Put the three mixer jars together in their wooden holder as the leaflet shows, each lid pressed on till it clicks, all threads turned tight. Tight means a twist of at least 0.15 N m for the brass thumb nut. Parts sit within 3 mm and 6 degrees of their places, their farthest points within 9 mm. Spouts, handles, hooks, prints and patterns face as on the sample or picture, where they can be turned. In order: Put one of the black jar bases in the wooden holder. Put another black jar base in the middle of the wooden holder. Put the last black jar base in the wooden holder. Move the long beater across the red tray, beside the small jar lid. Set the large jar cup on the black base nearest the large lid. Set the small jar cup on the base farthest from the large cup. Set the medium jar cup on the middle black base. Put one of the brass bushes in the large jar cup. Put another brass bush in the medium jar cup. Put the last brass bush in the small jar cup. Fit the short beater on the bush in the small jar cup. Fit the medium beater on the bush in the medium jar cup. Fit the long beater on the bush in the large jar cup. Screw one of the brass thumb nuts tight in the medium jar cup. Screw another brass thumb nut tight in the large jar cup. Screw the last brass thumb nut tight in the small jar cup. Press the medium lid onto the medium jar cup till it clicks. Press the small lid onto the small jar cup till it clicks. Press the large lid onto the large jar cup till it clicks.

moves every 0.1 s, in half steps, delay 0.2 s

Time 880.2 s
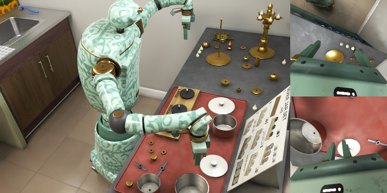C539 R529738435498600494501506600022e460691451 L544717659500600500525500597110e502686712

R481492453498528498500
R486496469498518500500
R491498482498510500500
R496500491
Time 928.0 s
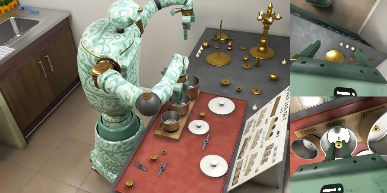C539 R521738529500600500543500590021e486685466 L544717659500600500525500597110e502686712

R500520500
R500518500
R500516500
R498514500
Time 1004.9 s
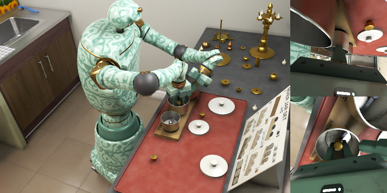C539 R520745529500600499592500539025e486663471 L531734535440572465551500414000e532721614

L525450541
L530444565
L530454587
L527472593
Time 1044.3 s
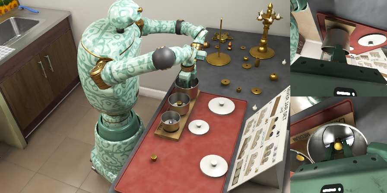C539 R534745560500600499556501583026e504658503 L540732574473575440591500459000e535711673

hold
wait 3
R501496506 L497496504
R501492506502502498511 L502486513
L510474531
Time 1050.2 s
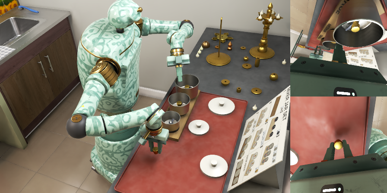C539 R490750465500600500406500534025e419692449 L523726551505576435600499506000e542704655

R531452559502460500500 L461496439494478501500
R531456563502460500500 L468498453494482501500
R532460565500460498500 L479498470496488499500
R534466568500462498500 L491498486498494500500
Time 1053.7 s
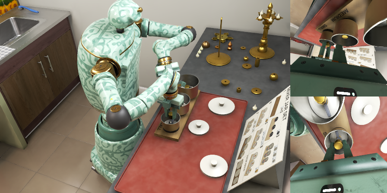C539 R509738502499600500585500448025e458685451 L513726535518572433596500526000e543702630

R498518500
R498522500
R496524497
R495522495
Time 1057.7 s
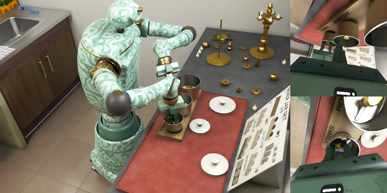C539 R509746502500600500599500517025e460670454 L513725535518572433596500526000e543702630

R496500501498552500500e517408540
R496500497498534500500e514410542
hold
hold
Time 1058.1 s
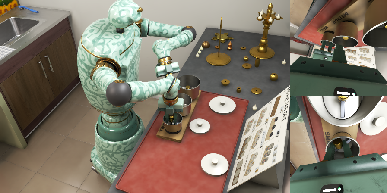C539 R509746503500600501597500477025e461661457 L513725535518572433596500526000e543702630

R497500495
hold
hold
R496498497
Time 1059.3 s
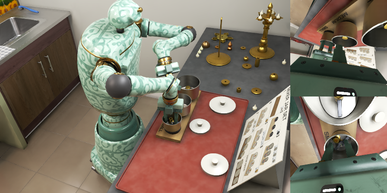C539 R509745502500600500597500476035e461655460 L513726535518572433597500526000e543702630

R498496500502404500500e486578467
R498500498500392500500
R500500500500388500500
R500498502502388500500
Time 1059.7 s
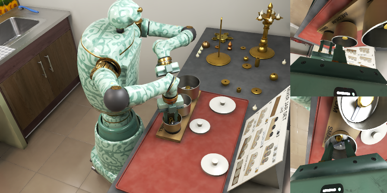C539 R508743501500600500596500529035e458666454 L513726535518572433596500526000e543702630

R500500502502388500500
R500500500500386500500
R500500500500386500500
R498500502500388500500
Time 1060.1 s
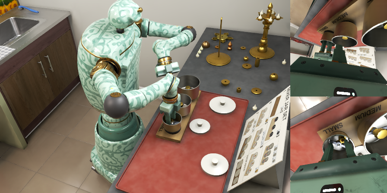C539 R509743501500600500545500589035e458672453 L513725535518572433597500526000e543702630

R498500500502386500500
R498500500502388500500
R500500500500388500500
R500498502500388500500
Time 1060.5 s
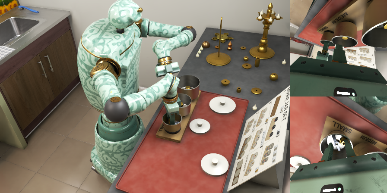C539 R509743501500600501465500594035e457676452 L513725535518572433596500526000e543702630

R500498502500386500500
R500500500500386500500
R498500500500388500500
R498500502502386500500e500510500
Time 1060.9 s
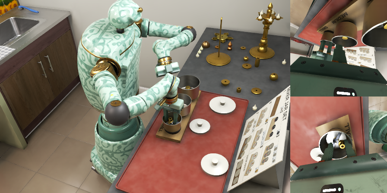C539 R509743501500600500408500540035e457680451 L513726535518572433596500526000e543702630

R500498502502386500500
R500498500500386500500
R500500500500388500500
R500500500500388500500
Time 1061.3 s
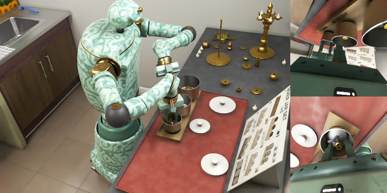C539 R509743501500600500408500460035e457682451 L513725535518572433597500526000e543702630

R500500500502388500500
R498498502502386500500
R498500502502388500500e500508500
R500500500500388498500
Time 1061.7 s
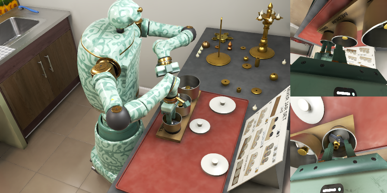C539 R509743501500600500466500406035e458686451 L513726535518572433596500526000e543702630

R500500500500386498500
R498500502502386500500
R498500502502386502500
R500500500500388500500
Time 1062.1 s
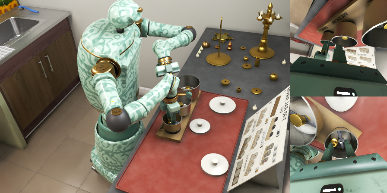C539 R509743501500600500554500416035e457689450 L513726535518572433596500526000e543702630

R500498500500394500500
R498498500500432500500
R500500500500474500500
hold
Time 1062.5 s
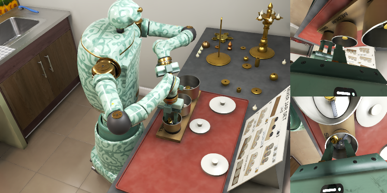C539 R509743501500600500594500467035e457692450 L513726535518572433596500526000e543702630

R500500502500500500465
hold
hold
R498500500
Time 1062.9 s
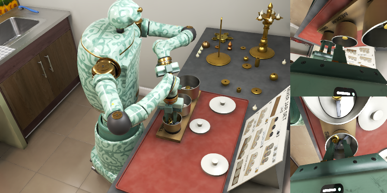C539 R509743501500600500596500471013e458692451 L513725535518572433596500526000e543702630

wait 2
R498502500
R498506500500508500500
R500506500500546500500
R498506500500588500500e498486500
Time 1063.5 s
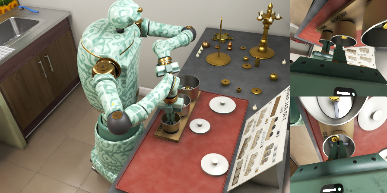C539 R509743501500600500596500471007e457692450 L513725535518572433596500526000e543702630

R498506502500612500500
R496506501500616502500
R495506503500616502500
R497506504500618502500
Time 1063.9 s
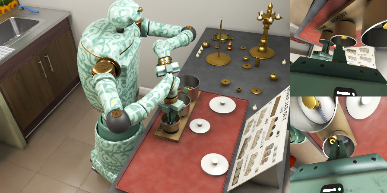C539 R509743501501600500569500428006e457690450 L513726535518572433596500526000e543702630

R497506504500618500500
R497504504500618500500
R497504506500618500500e502482500
R497504506500616500500
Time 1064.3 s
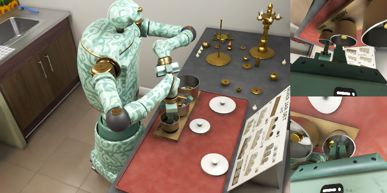C539 R509744501500600500493500400007e457687450 L513726535518572433596500526000e543702630

R499502506500616500500
R499502504500618500500
R501502504500620500500
R502502502500618500500
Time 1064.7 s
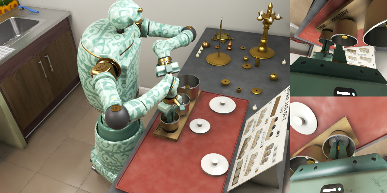C539 R508744501500600500422500438007e457684450 L513726535518572433596500526000e543702630

R502502502500618500500
R502502500500618498500
R502502502498618498500e502482502
R502500500498618500500
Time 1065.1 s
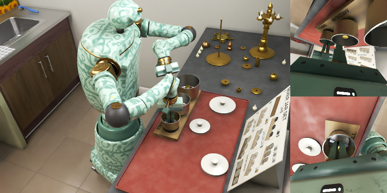C539 R508744501500600500401500516007e457682451 L513725535518572433597500526000e543702630

R502500500500618500500
R502500498500618500500
R502500500498618500500
R502500500498616500500
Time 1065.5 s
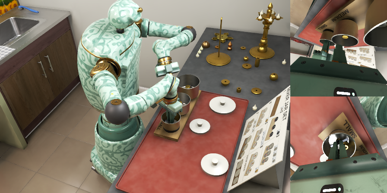C539 R508744502500600500446500584007e458678451 L513726535518572433596500526000e543702630

R502500498498618498500e501478504
R501500496498616498500
R500500498498618500500
R500500500498616500500
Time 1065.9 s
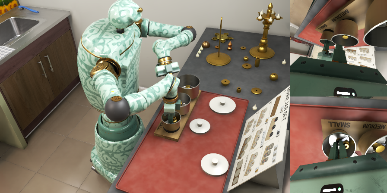C539 R508744502500600500526500597006e458675452 L513725535518572433596500526000e543702630

R500500500498616500500
R500500498498612500500
R498500498500590500500
R498500500500568500500
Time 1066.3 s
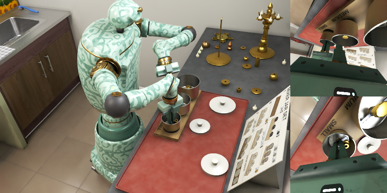C539 R509744502500600500589500545006e458671453 L513726535518572433596500526000e543702630

R498500502498556500500e504472509
R497500504498552502500e518420534
R498500500500538500500e513412539
R499498496500518500500
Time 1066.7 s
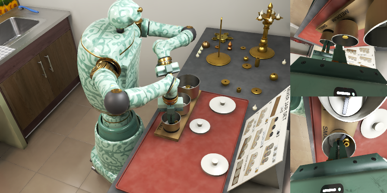C539 R509744502500600500600500491007e459667454 L513726535518572433596500526000e543702630

hold
hold
R498496500498500500500
R498494500498500500529
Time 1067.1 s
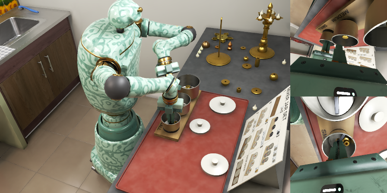C539 R509744502500600501597500474007e460656459 L513726535518572433596500526000e543702630

hold
R500496500
hold
R500500500500492500500
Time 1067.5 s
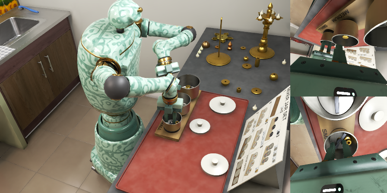C539 R508744501500600500597500474034e460655459 L513725535518572433597500526000e543702630

R500500502500452500500e494542478
R500500502502410502500e492576466
R498502500502390502500e492584468
R498502500502384502500
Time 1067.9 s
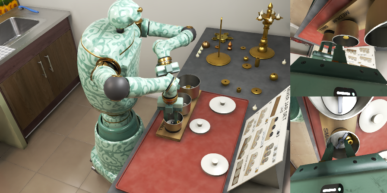C539 R509743502501600500599499487034e459658458 L513725535518572433597500526000e543702630

R498502502502382500500
R498502502502382500500
R498502502500382502500
R498502502500384502500
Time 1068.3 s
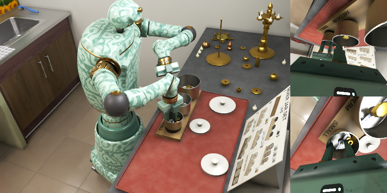C539 R509743501501600500578499562034e458671453 L513725535518572433597500526000e543702630

R498504502500384502500
R498504502500382502500
R500506502500384502500
R502504502500384502500
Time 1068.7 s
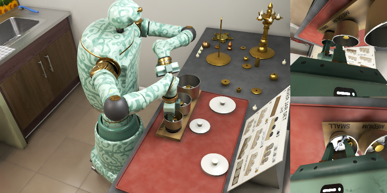C539 R509743501501600500506500600034e457675452 L513725535518572433597500526000e543702630

R500500500500384500500
R498498500502382500500
R498498500502384500500
R500500500500384500500e502508500
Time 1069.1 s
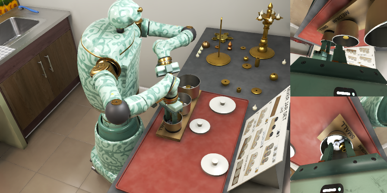C539 R509744502500600500430500572036e458679451 L513726535518572433596500526000e543702630

R498500502500384500500
R498498502500384500500
R498498500502386500500
R500500500502384500500
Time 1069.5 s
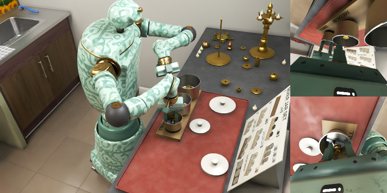C539 R509744501500600500400500496036e457682451 L513726535518572433596500526000e543702630

R500500500500386500500
R500500502500384500500
R500500502500384500500
R498500502502384500500e500510500
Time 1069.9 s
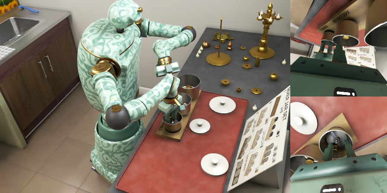C539 R509744501500600500444500417036e457686451 L513726535518572433596500526000e543702630

R498500502502386500500
R500498500502384500500
R500498500500384500500
R500500500500384498500
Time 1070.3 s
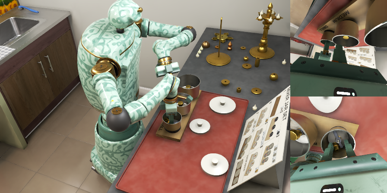C539 R509744501500600500513500401036e457688450 L513726535518572433596500526000e543702630

R498500500502386500500
R498500500502392500500
R500500500500430500500e500502500
hold
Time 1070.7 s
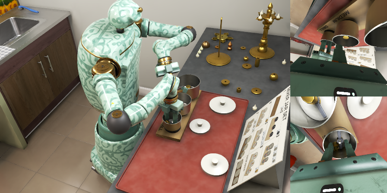C539 R509744501500600500582500443036e457691450 L513725535518572433597500526000e543702630

hold
R498500502500500500464
hold
hold
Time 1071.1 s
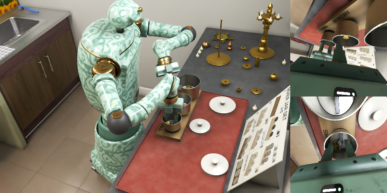C539 R509744501500600500596500471036e457692451 L513725535518572433597500526000e543702630

R500498500
hold
hold
R498502500
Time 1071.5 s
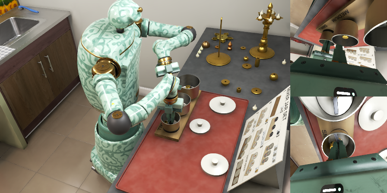C539 R509744501500600500596500471006e457692451 L513726535518572433596500526000e543702630

R498504500500508500500
R498506500500546500500
R498506500500590500500
R498504500500612500500
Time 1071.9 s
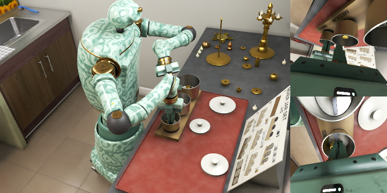C539 R509744501500600500594500466006e457692450 L513725535518572433596500526000e543702630

R498504502500618500500
R498504502500618502500
R498504502500618502500
R498502502500618500500
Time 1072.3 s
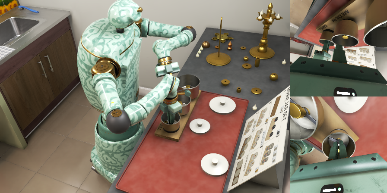C539 R509744501501600500544500410007e457690450 L513726535518572433596500526000e543702630

R498502502498618500500
R498502502500618500500e500480500
R498502502500618500500
R498502500500616500500
